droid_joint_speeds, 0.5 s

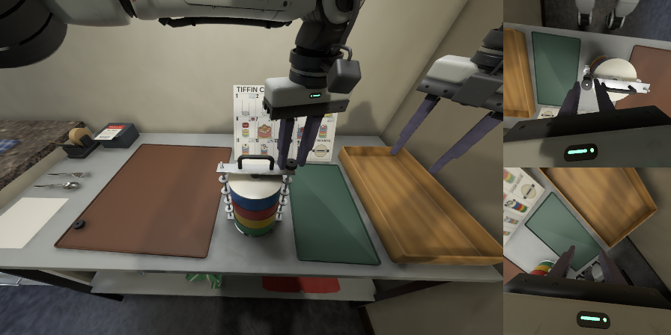R joints 119 64 -94 102 -72 109 -86, 411 -340 273, 0 0 -100, -80 -60 0, 60. L joints 123 -6 -104 71 -54 87 84, 421 -88 252, 0 0 -100, -22 98 0, 34. Torso joints 381. Base. Head 0 45. Camera 151 0 502, 71 0 -71, 0 -100 0

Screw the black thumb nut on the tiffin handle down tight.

[0.00, 0.00, 0.00, 0.00, 0.00, 0.00, 0.00, 0.53, 0.24, -0.07, -0.32, 0.01, 0.37, -0.19, 1.93, 0.73, -0.001, 0.000, 0.000, 0.000, 0.00, 0.00]
